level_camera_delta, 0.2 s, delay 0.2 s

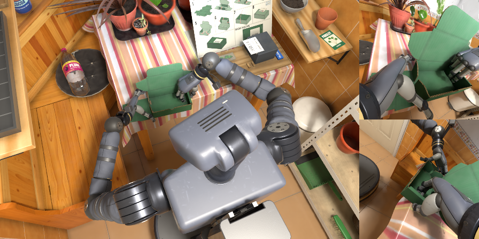R 34 1085 634, 0 100 0, -92 0 -38, 24, tips 15 27 124, 24 67 125, 7 66 125, -10 40 66, -21 39 59. L -128 1087 595, 81 54 23, 27 0 -96, 96, tips 15 34 108, 21 -128 109, 4 -128 110, -13 -129 106, -30 -124 85. Base. Camera 1880, 0 90 43, 100 0 0

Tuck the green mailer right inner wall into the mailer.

R502498498500501500493t499502500i500498500m500498500r500501500l500499500 L500500500t500500500i500500500m500500500r500500500l500500500 B500500500
